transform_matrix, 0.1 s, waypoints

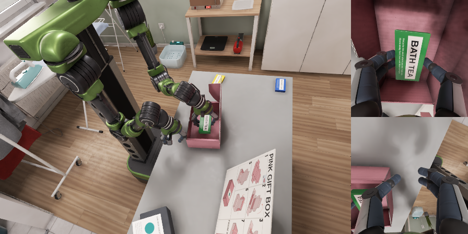R 396 -233 967, -11 1 -99, -94 -34 10, 36, tips 0 -27 146, 12 26 146, -12 26 146. L 507 -84 932, 0 -1 -100, 99 16 0, 53, tips 0 36 145, 12 -35 146, -12 -35 146. Base. Camera 710 -647 1769, -34 53 -78, 93 31 -19
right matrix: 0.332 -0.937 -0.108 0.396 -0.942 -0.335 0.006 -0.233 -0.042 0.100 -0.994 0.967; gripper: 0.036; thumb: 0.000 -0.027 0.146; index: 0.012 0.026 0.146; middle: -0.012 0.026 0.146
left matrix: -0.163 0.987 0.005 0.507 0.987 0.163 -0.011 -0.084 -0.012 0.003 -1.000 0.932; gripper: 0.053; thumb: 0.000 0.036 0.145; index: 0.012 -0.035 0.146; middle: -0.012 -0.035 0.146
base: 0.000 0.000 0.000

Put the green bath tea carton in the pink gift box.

right matrix: 0.344 -0.933 -0.107 0.396 -0.938 -0.346 -0.001 -0.233 -0.036 0.100 -0.994 0.967; gripper: 0.035; thumb: 0.000 -0.027 0.145; middle: -0.012 0.026 0.147
left matrix: -0.160 0.987 -0.003 0.507 0.987 0.160 0.004 -0.084 0.005 -0.002 -1.000 0.902; gripper: 0.039; thumb: 0.000 0.028 0.144; index: 0.012 -0.028 0.145; middle: -0.012 -0.028 0.145
base: 0.000 -0.001 0.000
